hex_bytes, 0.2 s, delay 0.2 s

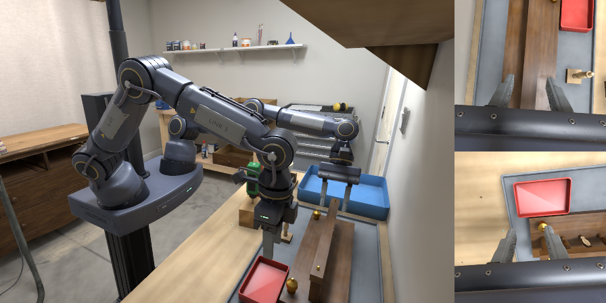R 94 370 423, 1 100 0, 49 0 87, 42. L 307 388 606, -23 88 -42, -87 0 49, 48. Base. Camera 542, 0 33 94, 100 1 0

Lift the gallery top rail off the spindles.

7FF7FE8048008008009D677A8038FA8008008008F7800800800
